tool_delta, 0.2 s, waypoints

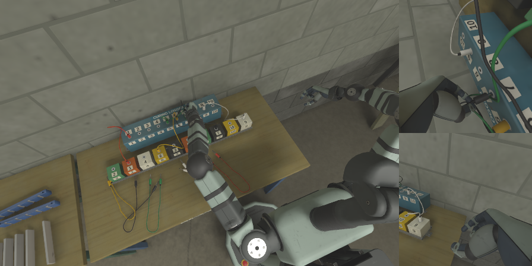R 444 840 593, -56 82 -14, -24 1 97, 15, tips 13 20 104, 12 59 106, 6 36 62, -8 34 55. L -138 949 634, -68 64 36, -47 0 -88, 0, tips 13 -32 103, 14 -46 104, 5 -37 54, -8 -35 49. Base. Camera 1915, -6 89 46, 100 6 0

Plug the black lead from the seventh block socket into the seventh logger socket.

R500500500500500500499t500499500i500500500m500500500r500500500 L512501508500500500500t502486494i502512495m500499498r500499499 B500500500
